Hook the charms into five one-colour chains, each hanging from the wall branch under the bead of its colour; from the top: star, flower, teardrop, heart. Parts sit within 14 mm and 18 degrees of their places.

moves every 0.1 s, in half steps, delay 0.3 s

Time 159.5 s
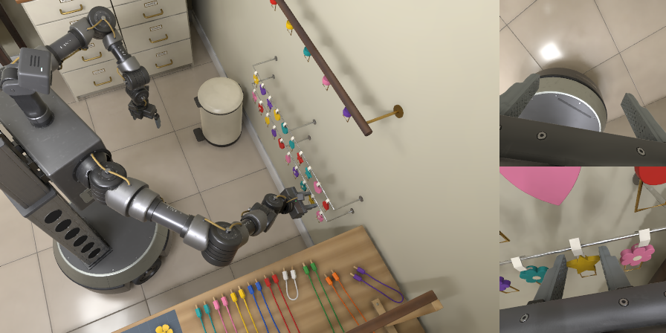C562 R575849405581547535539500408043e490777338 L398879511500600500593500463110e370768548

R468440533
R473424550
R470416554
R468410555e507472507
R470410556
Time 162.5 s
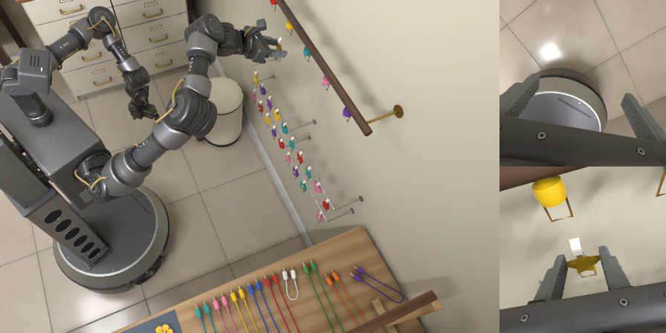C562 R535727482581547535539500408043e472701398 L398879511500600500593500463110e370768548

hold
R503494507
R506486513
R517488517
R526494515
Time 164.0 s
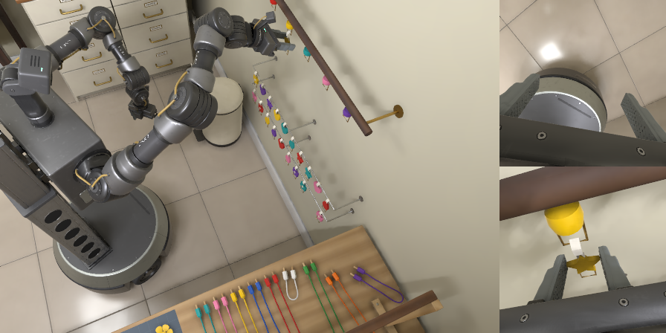C562 R541726487581547535539500408043e471703405 L398879511500600500593500463110e370768548

hold
R475502490
R455510482
R456534494
R471566515500500500504
R480594533e513524527
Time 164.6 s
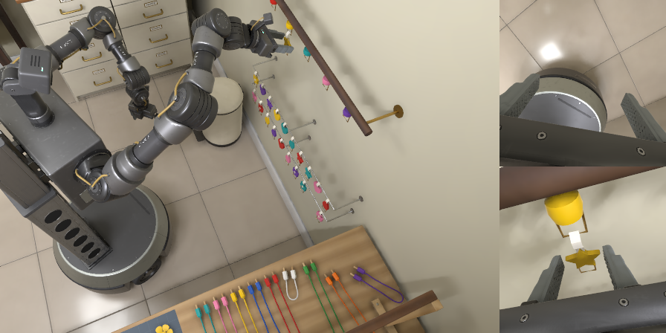C562 R538727486581547535539500408053e471703404 L398879511500600500593500463110e370768548

R481606537
R475606536
R475606536
R477604537
R479608539
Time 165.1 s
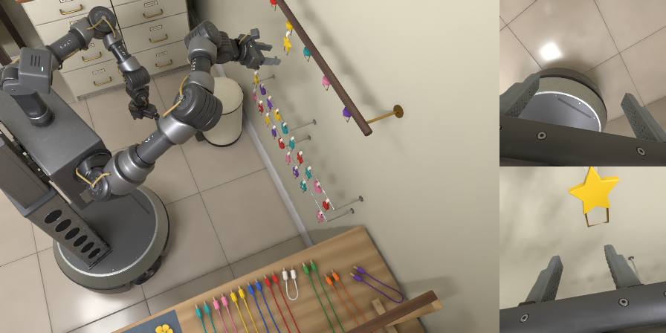C562 R531748491581547535539500408057e474706406 L398879511500600500593500463110e370768548

R479606537e502546557
R479608537
R479604537
R481606539
R483606540
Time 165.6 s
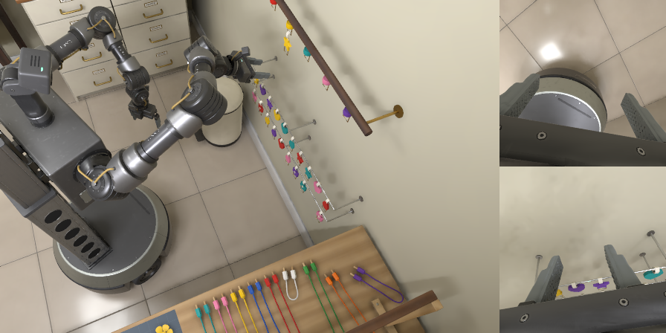C562 R525776501581547535539500408057e477719420 L398879511500600500593500463110e370768548

R485606538
R485606540e486572558
R485606540e489582551
R487604540e490590543
R489606541e487596540
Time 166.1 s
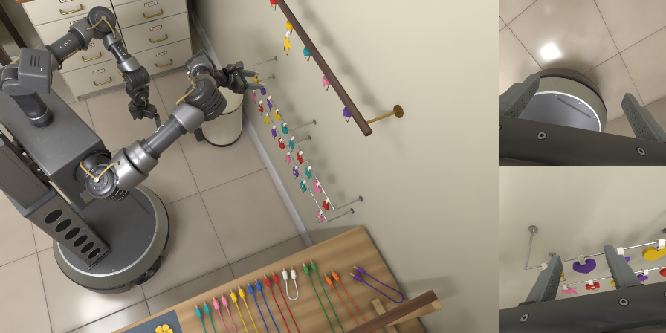C562 R520804511581547534539500408057e476736436 L398879511500600500593500463110e370768548

R489606541
R487604540e474594534
R489592537e475588526
R492578531e469574523
R496560524
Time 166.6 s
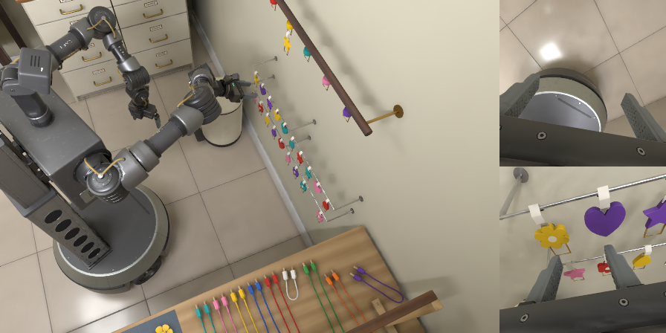C562 R517832522581547534539500408057e472759448 L398879511500600500593500463110e370768548

R495544517
R498520510
R497506504
hold
hold
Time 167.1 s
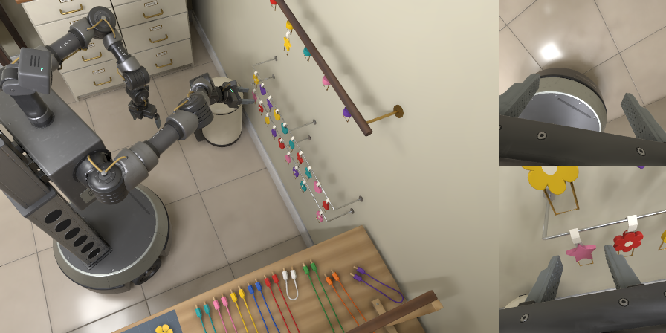C562 R515849529581547534539500408057e465777454 L398879511500600500593500463110e370768548

R519508507
R534518514e494532499
R534518514
R527510511
R513502508
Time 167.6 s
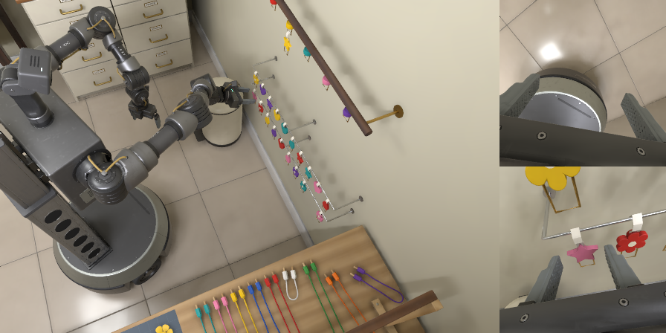C562 R518850530581547535539500408057e464779455 L398879511500600500593500463110e370768548

R504500503
R500500500
R500500498500500500486
hold
hold
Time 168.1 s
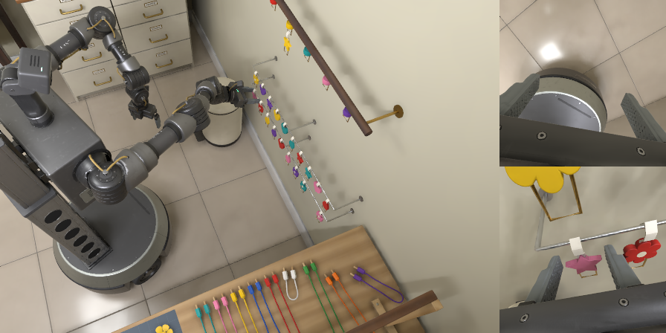C562 R522852532581547535539500408057e462784455 L398879511500600500593500463110e370768548

hold
hold
hold
R500490500
R498482500
R494482497
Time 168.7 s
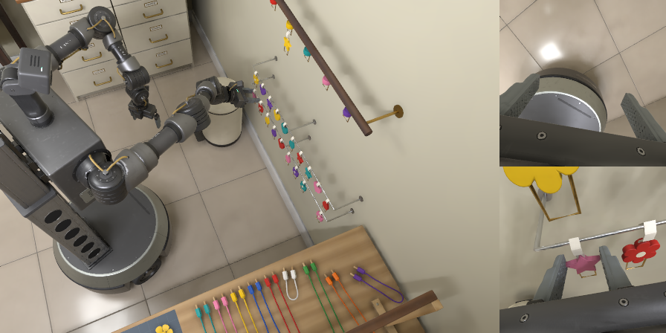C562 R522852532581547535539500408044e462784455 L398879511500600500593500463110e370768548

R487488494
R474490485
R466486474
R481466460
R505444450
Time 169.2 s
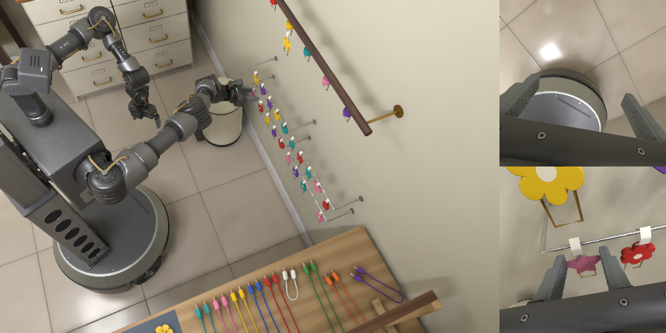C562 R521849532581547535539500408044e464780454 L398879511500600500593500463110e370768548

R519428440500500500500
R522420433
R524414431
R527412430e546430437
R525412429e538430434
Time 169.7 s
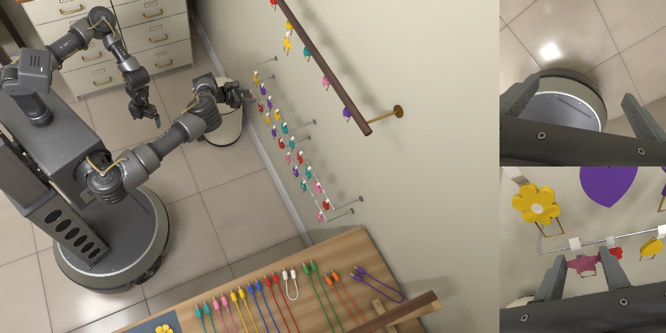C562 R518839521581547535540500408044e475769446 L398879511500600500593500463110e370768548

R525414429e533430429
R526416432
R529412430
R527414430
R527414430
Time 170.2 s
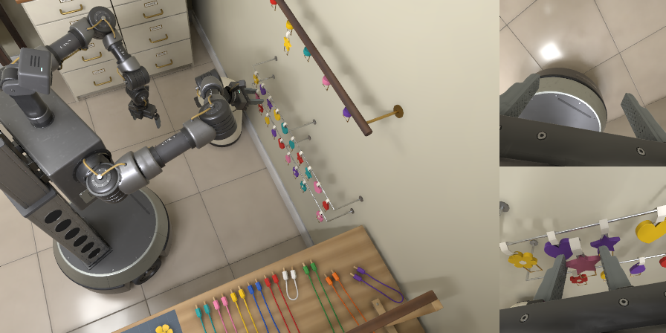C562 R524816503581547535540500408044e486751428 L398879511500600500593500463110e370768548

R526416432e510444419
R528414434e500434419
R528412434e497438416
R528416434e497454414
R530416434e497466414
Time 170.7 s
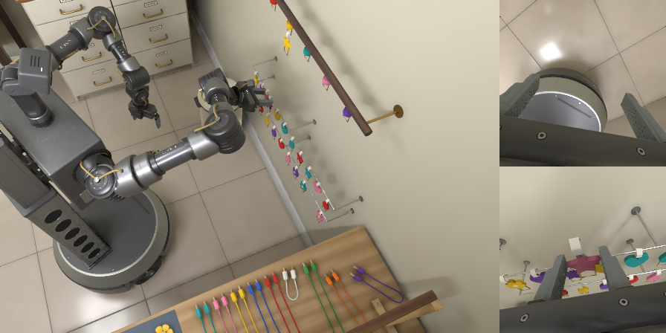C562 R531794485581547535540500408044e492737407 L398879511500600500593500463110e370768548

R530416434e495472414
R530414434
R530416434
R532416437
R532414435
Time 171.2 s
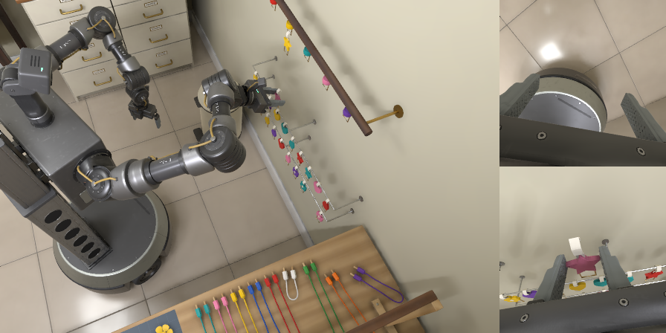C562 R539771467581547535540500408044e491725384 L398879511500600500593500463110e370768548

R532416437
R532416435e481484446
R534414437
R532414437
R528424444
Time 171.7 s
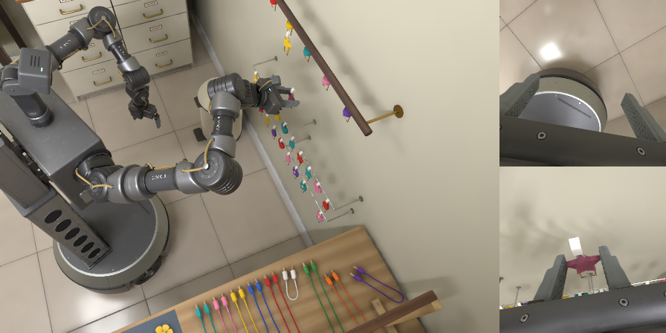C562 R547749450581547535540500408044e488721366 L398879511500600500593500463110e370768548

R527434450
R521450461
R513466474
R506480487
hold
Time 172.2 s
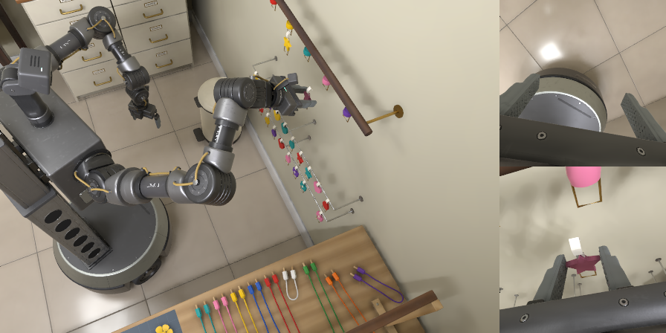C562 R555729435581547535540500408044e484718357 L398879511500600500593500463110e370768548

hold
hold
R519500509
R536500517
R539502519
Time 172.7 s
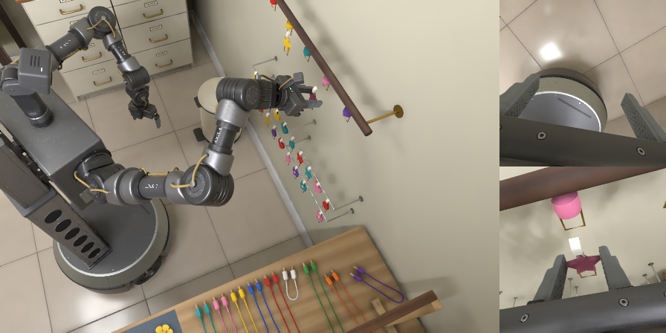C562 R557724431581547535540500408044e483717356 L398879511500600500593500463110e370768548

R528502513
R513508506
R502514500
R498514498
R500510498500500500510
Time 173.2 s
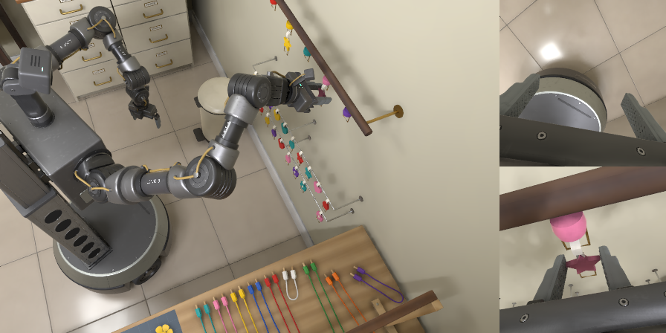C562 R564724435581547535540500408044e484717361 L398879511500600500593500463110e370768548

hold
hold
hold
hold
hold
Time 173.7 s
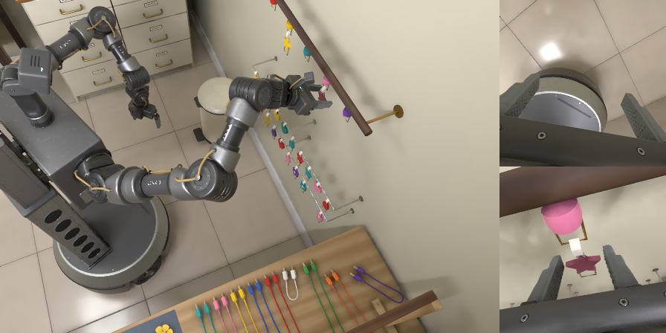C562 R564727434581547535539500408054e485718360 L398879511500600500593500463110e370768548

R475502491
R455510482e492504464
R458538482e499518459
R477570490500500500504e510534467
R490600498e515548470
R494610501
R490610500
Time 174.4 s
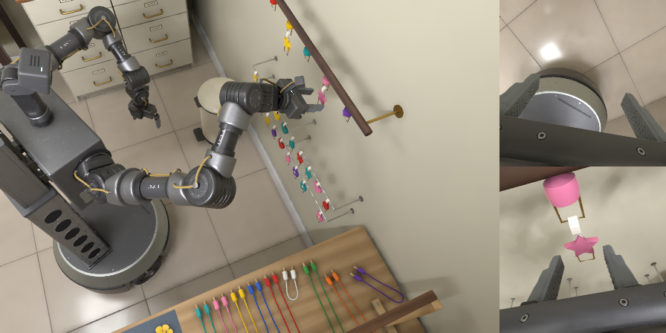C562 R558730432581546535540500408054e484720355 L398879511500600500593500463110e370768548

R488610500
R492610501
R496610501e511546486
R495612503e510544488
R497610504e511544494
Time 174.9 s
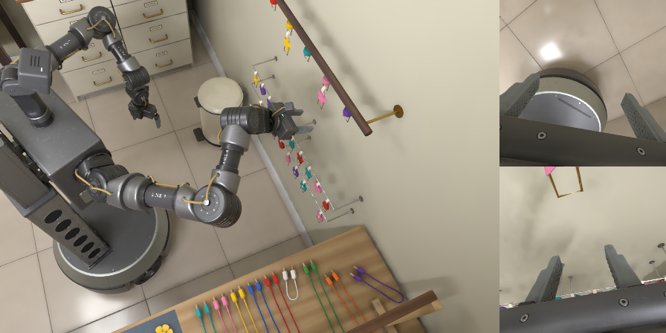C562 R555758432581547535539500408058e489734348 L398879511500600500593500463110e370768548

R499610504e511546496
R501614504e511550498
R503612505e510550500
R505606505e510554502
R505596505
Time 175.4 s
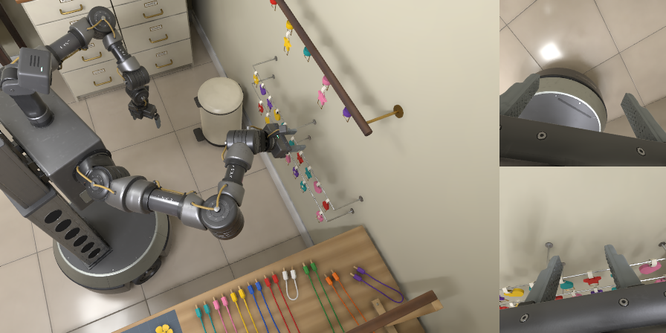C562 R554787433581547535539500408058e492746346 L398879511500600500593500463110e370768548

R505586505
R503562505
R501546504
R500524502
hold
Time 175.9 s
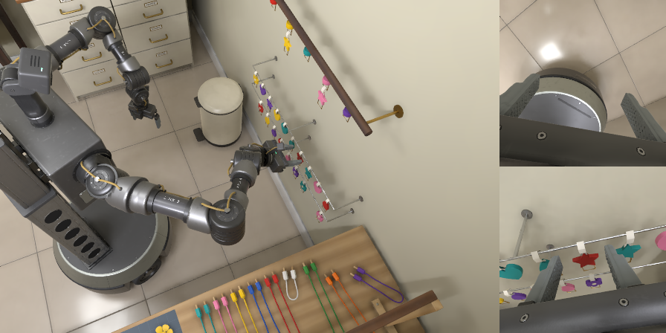C562 R556814434581547535539500408058e495758348 L398879511500600500593500463110e370768548

hold
hold
hold
R519508509
R534518516
R536518517
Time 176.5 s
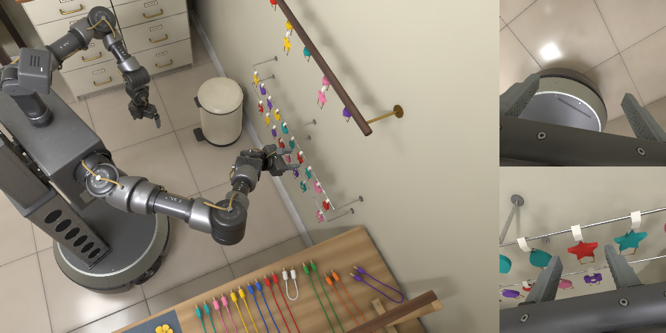C562 R556820434581547535540500408058e495761349 L398879511500600500593500463110e370768548

R527510511e504514513
hold
R502500500
hold
R500498500500500500485
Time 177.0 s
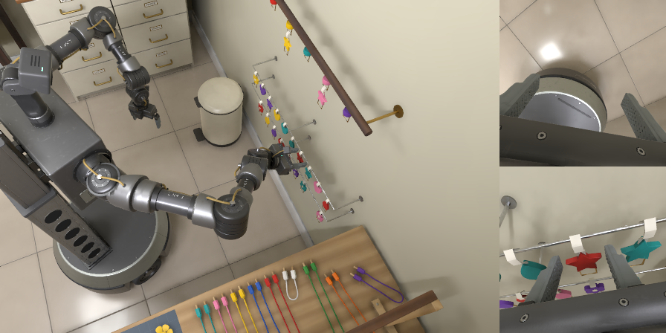C562 R563823437581547535540500408058e497762353 L398879511500600500593500463110e370768548

R500500500
hold
hold
hold
hold
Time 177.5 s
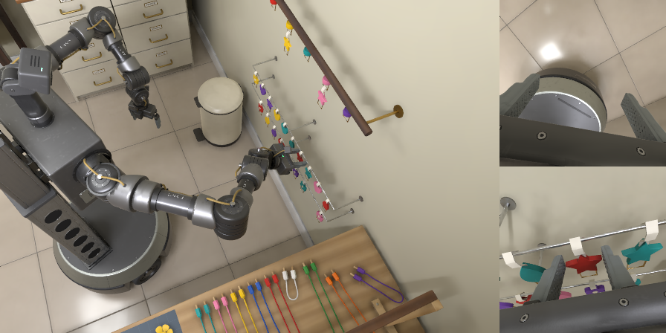C562 R563823437581547535540500408046e497763353 L398879511500600500593500463110e370768548

R500490500
R498482500
R494482497
R485488495
R469490492
R459486493
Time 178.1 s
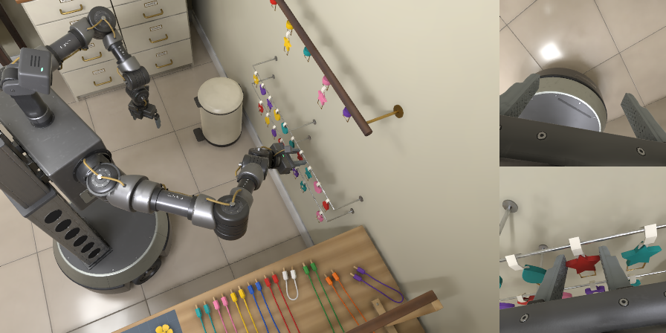C562 R563822437581547535540500408043e497762353 L398879511500600500593500463110e370768548

R459466511
R465444536
R467428557
R466420563e512448569
R464414565e508438579
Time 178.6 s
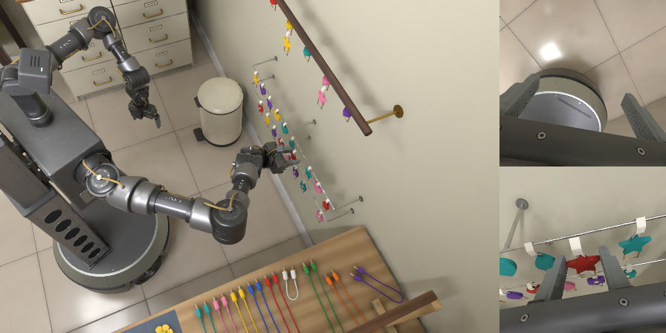C562 R555817437581547535540500408043e496761350 L398879511500600500593500463110e370768548

R464414563e504436582
R466416563e498438581
R466416565e491436582
R466416567e482426580
R468416565e468408578
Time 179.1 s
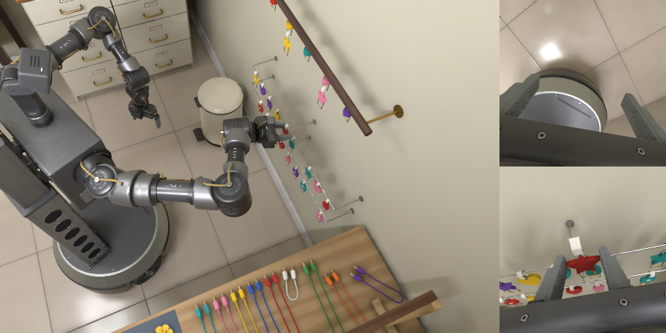C562 R546797452581547535540500408043e498748367 L398879511500600500593500463110e370768548

R468416565e461406572
R470414566e453412569
R470416566e452424565
R472416566e453438561
R474418566e449442560
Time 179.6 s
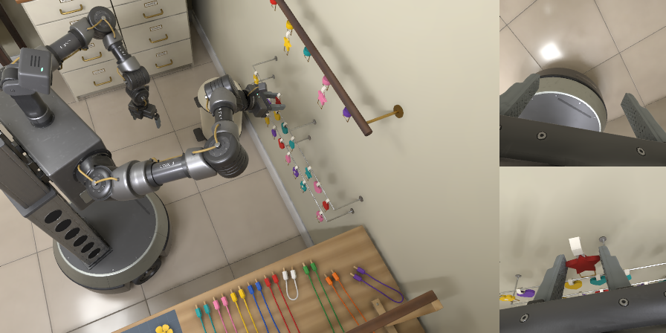C562 R538775469581547535540500408043e492727387 L398879511500600500593500463110e370768548

R474418566e443442559
R474414568e442450561
R474414568e446464562
R478416569e446474563
R478418567e442478565
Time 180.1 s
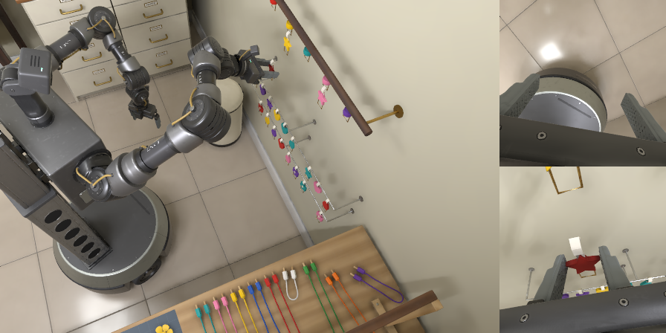C562 R531753486581547535540500408043e478710403 L398879511500600500593500463110e370768548

R479426561
R481436551
R487450540
R493466527
R497482516
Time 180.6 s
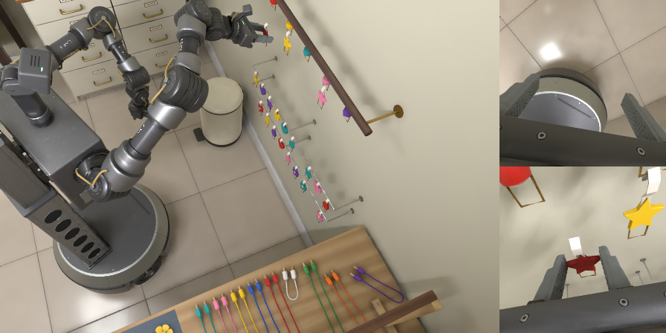C562 R525732504581547535540500408043e464703420 L398879511500600500593500463110e370768548

hold
hold
hold
R500498498
hold
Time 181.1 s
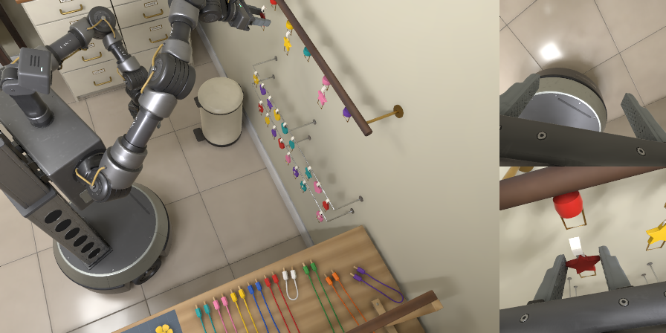C562 R522724511581547535540500408043e456703428 L398879511500600500593500463110e370768548

hold
hold
R519498507
R536498515
R538502517
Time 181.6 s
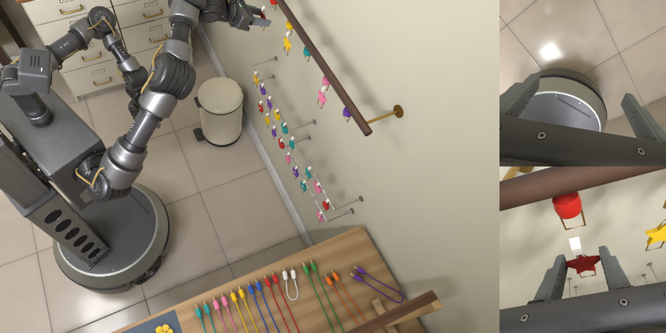C562 R523724510581547535540500408043e457702428 L398879511500600500593500463110e370768548

R528502511
R513508504
R504514501
R500516500
R500512500500500500514
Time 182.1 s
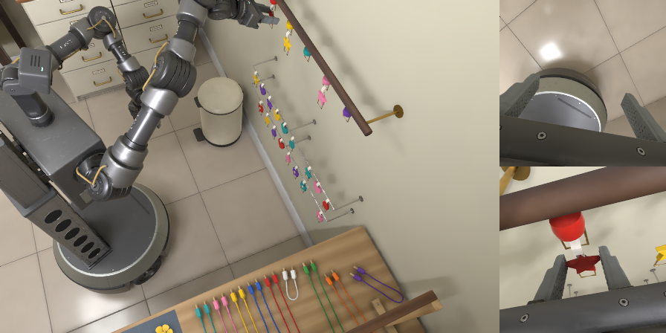C562 R530724514581547535540500408043e456706433 L398879511500600500593500463110e370768548

hold
hold
hold
hold
hold
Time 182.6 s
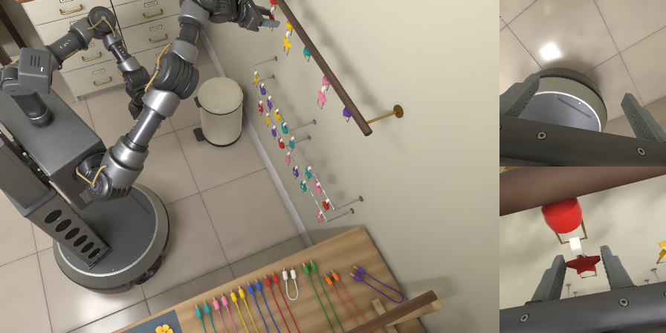C562 R530727514581547535540500408054e458707432 L398879511500600500593500463110e370768548

hold
R475502490
R455510482
R457534488
R475562502500500500495
R485588516
R485598518
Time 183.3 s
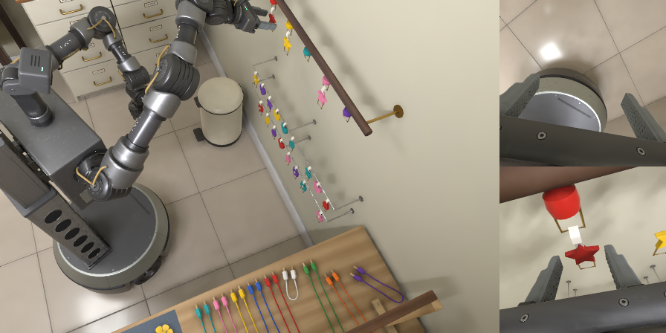C562 R525728512581547535540500408057e459705429 L398879511500600500593500463110e370768548

R483600517e517532517
R483600515e514536523
R485600518e513540527
R487604518e513546529
R489602518
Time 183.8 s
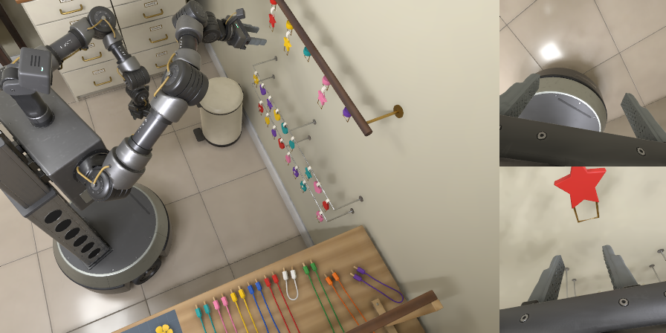C562 R520749514581547535540500408052e464711430 L398879511500600500593500463110e370768548

R488600520
R488600520
R492602521
R494600521
R496598522
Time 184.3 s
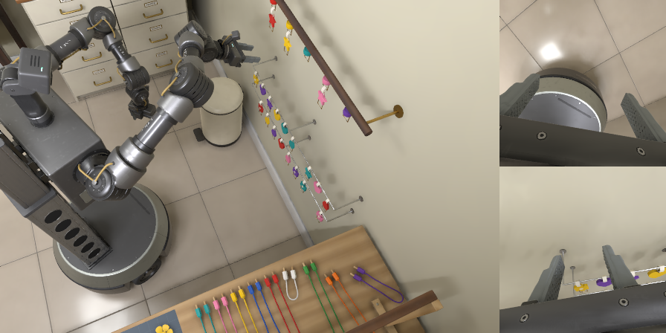C562 R517776519581547535540500408052e467723438 L398879511500600500593500463110e370768548

R496600522e494564533
R496596522
R496586520e500572522
R499576516e503570517
R502558513
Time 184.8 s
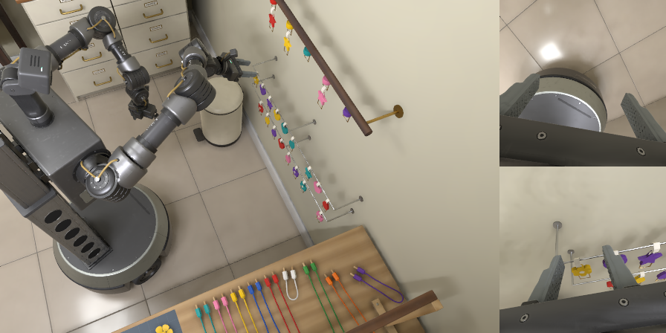C562 R515803525581547535539500408052e467740448 L398879511500600500593500463110e370768548

R498540510
R497522506
hold
hold
hold
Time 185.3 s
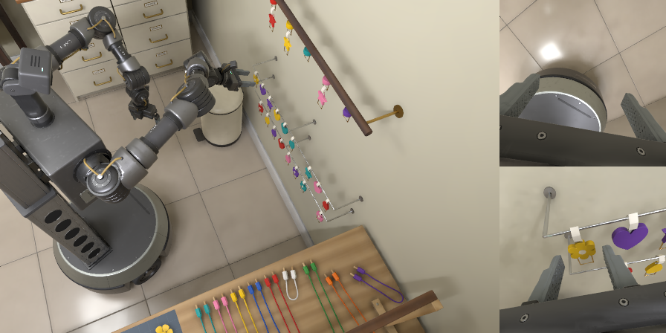C562 R515821529581547535539500408052e466755452 L398879511500600500593500463110e370768548

R519506507
R536514515
R538516515e504530499
R527510511e507524497
R513504504e505514497
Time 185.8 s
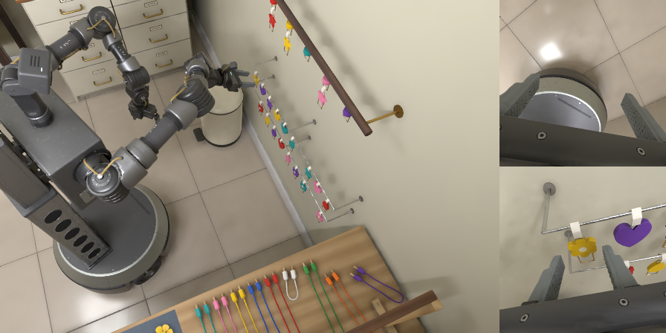C562 R516822530581547535540500408052e466757453 L398879511500600500593500463110e370768548

hold
hold
R500500500502500500484
hold
R498500500500500500500
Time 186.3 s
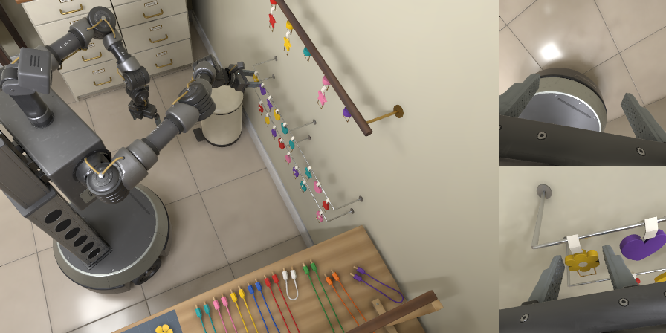C562 R522824532581547535540500408052e467762453 L398879511500600500593500463110e370768548

hold
hold
R500500500
hold
hold
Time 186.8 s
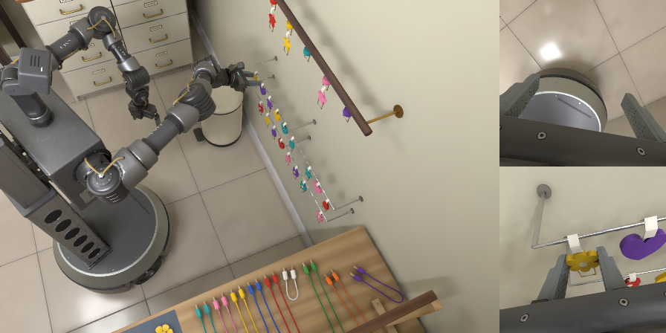C562 R522824532581547535539500408038e467762453 L398879511500600500593500463110e370768548

hold
hold
R500502500
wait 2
R500494500
R498484500
R494482497
R487488494
R472490485
R464484475
R478462466
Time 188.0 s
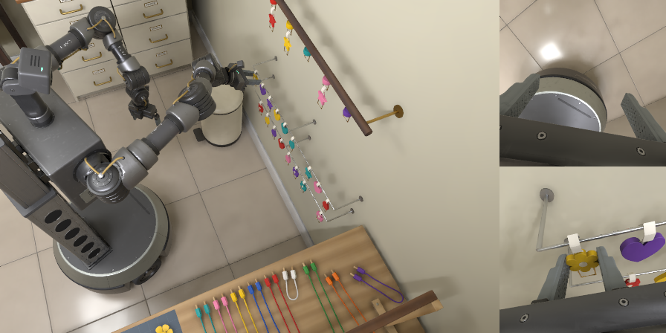C562 R522822532581547535540500408037e467760452 L398879511500600500593500463110e370768548

R500440457
R511424449
R516414444
R516408442e526428444
R516410442
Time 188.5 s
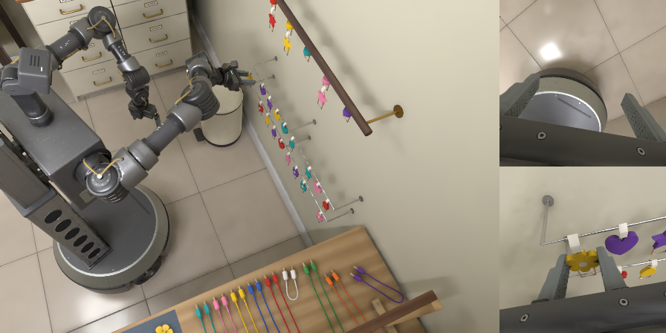C562 R516815525581547535540500408037e472752447 L398879511500600500593500463110e370768548

R518412444
R520410445e511428439
R522412445e503424440
R524408445e501430435
R526412448
